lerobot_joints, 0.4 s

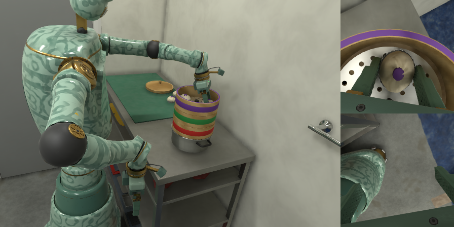R joints 46 91 -83 134 79 -72 71, 239 -380 892, -1 0 -100, 1 -100 0, 110. L joints 92 6 -82 69 100 -93 64, 591 -27 1092, 32 -17 -93, -44 -90 1, 50. Torso joints 391. Base. Camera 180 -1006 1579, 21 86 -47, 98 -18 10
{"right_j1.pos": 46.0, "right_j2.pos": 90.7, "right_j3.pos": -83.2, "right_j4.pos": 133.6, "right_j5.pos": 78.9, "right_j6.pos": -72.0, "right_j7.pos": 70.7, "right_grip.pos": 100, "left_j1.pos": 91.7, "left_j2.pos": 6.3, "left_j3.pos": -82.2, "left_j4.pos": 68.6, "left_j5.pos": 100.4, "left_j6.pos": -93.5, "left_j7.pos": 64.2, "left_grip.pos": 46, "t1.pos": 391.4, "forward.pos": 0.0, "left.pos": 0.0, "turn_left.pos": 0.0}

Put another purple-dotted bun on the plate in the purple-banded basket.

{"right_j1.pos": 46.0, "right_j2.pos": 90.7, "right_j3.pos": -83.2, "right_j4.pos": 133.6, "right_j5.pos": 78.9, "right_j6.pos": -72.0, "right_j7.pos": 70.7, "right_grip.pos": 100, "left_j1.pos": 92.0, "left_j2.pos": 6.3, "left_j3.pos": -82.2, "left_j4.pos": 68.7, "left_j5.pos": 100.6, "left_j6.pos": -93.7, "left_j7.pos": 64.9, "left_grip.pos": 66, "t1.pos": 391.4, "forward.pos": 0.0, "left.pos": 0.0, "turn_left.pos": 0.0}
